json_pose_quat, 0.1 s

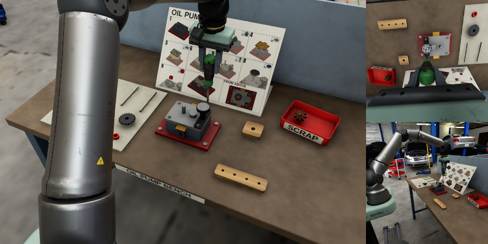R 636 28 247, 0 0 -100, -2 100 0, 33. Camera -47 -217 741, 64 31 -70, 43 -90 -1
{"arm": {"position": [0.636, 0.028, 0.247], "rotation": [0.001, -0.011, 1.000, 0.002], "gripper": 0.033}}

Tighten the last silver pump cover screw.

{"arm": {"position": [0.637, 0.029, 0.244], "rotation": [0.002, 0.234, 0.972, 0.000], "gripper": 0.001}}
